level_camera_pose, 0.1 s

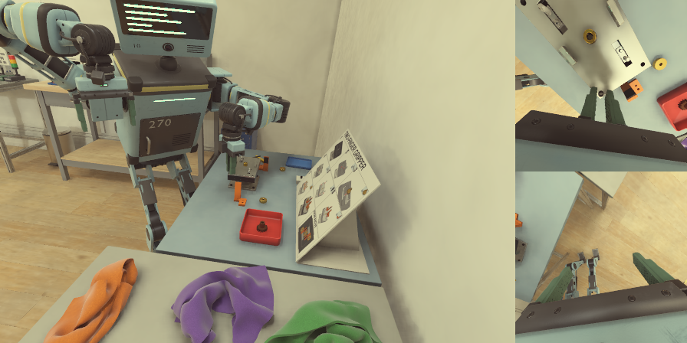R -395 237 720, 0 100 0, -79 0 -61, 110. L -69 439 885, 0 100 0, 53 0 -85, 16. Base. Camera 531, 3 45 89, 100 -7 0
R401559430500600500421500439110 L483610471500600500553500415016 B500500500

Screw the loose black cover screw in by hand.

L483610471500600500507500400003
